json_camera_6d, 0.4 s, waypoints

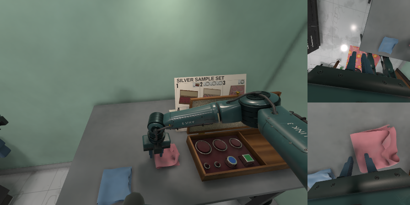R 10 239 581, 0 80 61, 99 -8 12, 35. L -387 123 312, 0 80 60, 99 -8 11, 16. Base. Head -8 37. Camera 568, 0 -80 -61
{"right": {"position": [0.010, 0.239, 0.581], "rotation": [-0.143, -0.601, 0.787, 0.990, -0.083, 0.116], "gripper": 0.035}, "left": {"position": [-0.387, 0.123, 0.312], "rotation": [-0.140, -0.592, 0.794, 0.990, -0.084, 0.112], "gripper": 0.016}, "base": [0.000, 0.000, 0.000], "head": [-0.133, 0.650]}

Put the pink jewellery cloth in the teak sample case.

{"right": {"position": [0.011, 0.254, 0.592], "rotation": [-0.142, -0.605, 0.783, 0.990, -0.080, 0.118], "gripper": 0.035}, "left": {"position": [-0.387, 0.123, 0.312], "rotation": [-0.140, -0.592, 0.794, 0.990, -0.084, 0.112], "gripper": 0.016}, "base": [0.000, 0.000, 0.000], "head": [-0.133, 0.650]}
